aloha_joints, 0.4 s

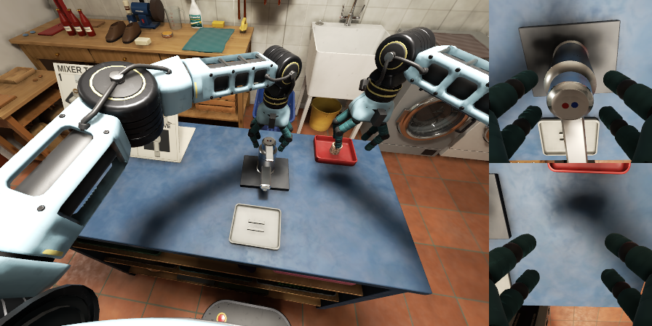R joints 96 39 -90 80 -86 95 -52, 551 -211 1056, 0 0 -100, 5 -100 0, 58, tips 18 -37 131, 19 37 131, -19 37 131, -19 -38 131. L joints 98 2 -105 54 -75 84 -42, 562 5 1008, -1 1 -100, -3 -100 -1, 55, tips 19 36 131, 19 -35 131, -19 -35 131, -19 35 131. Torso joints 739. Base. Head 9 51. Camera 131 10 1433, 62 10 -78, 16 -99 0
[1.712, 0.030, -1.832, 0.935, -1.307, 1.463, -0.729, 0.49, 0.019, 0.036, 0.131, 0.019, -0.035, 0.131, -0.019, -0.035, 0.131, -0.019, 0.035, 0.131, 1.682, 0.682, -1.575, 1.393, -1.499, 1.651, -0.904, 0.52, 0.018, -0.037, 0.131, 0.019, 0.037, 0.131, -0.019, 0.037, 0.131, -0.019, -0.038, 0.131, 0.739, 0.000, 0.000, 0.000, 0.156, 0.889]

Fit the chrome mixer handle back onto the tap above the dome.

[1.841, 0.089, -1.807, 1.010, -1.235, 1.552, -0.716, 0.47, 0.019, 0.034, 0.131, 0.019, -0.035, 0.131, -0.019, -0.034, 0.131, -0.019, 0.034, 0.131, 1.682, 0.682, -1.575, 1.395, -1.500, 1.651, -0.903, 0.52, 0.019, -0.037, 0.131, 0.019, 0.038, 0.131, -0.019, 0.038, 0.131, -0.019, -0.038, 0.131, 0.739, 0.000, 0.000, 0.000, 0.156, 0.889]
